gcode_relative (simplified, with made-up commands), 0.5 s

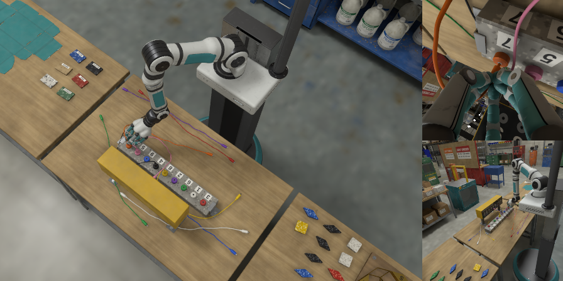R 521 -237 109, 63 -31 -72, 61 76 21, 6, tips 0 -10 145, 9 -3 145, 6 8 145, -6 11 147, -11 -6 147. Base. Camera 1022 525 1965, -37 -22 -90, -61 79 6

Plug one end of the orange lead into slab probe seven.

G91 G1 X-0.8 Y0.8 Z-3.5 A0.0 B0.0 C0.0 S0.0
